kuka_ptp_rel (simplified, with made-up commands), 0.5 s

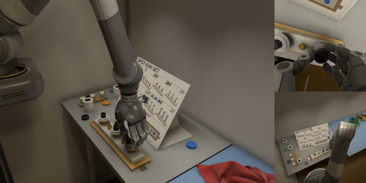R joints 31 40 -5 123 7 20 21, 412 -252 86, 0 0 -100, 29 -96 0, 32, tips 0 -26 175, 30 19 176, 0 29 178, -30 19 176. Torso joints 869. Camera 76 -922 664, 43 78 -45, 87 -49 -2

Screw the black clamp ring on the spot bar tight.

PTP_REL {A1 -12.35, A2 1.95, A3 -13.59, A4 -0.22, A5 24.35, A6 4.03, A7 39.23}
GRIP(15.9)
SET_thumb({thumb_x 0.0, thumb_y 7.6, thumb_z -4.0})
SET_index({index_x 0.0, index_y -5.3, index_z -1.6})
SET_middle({middle_x 0.0, middle_y -6.8, middle_z -2.2})
SET_ring({ring_x 0.0, ring_y -5.3, ring_z -1.8})
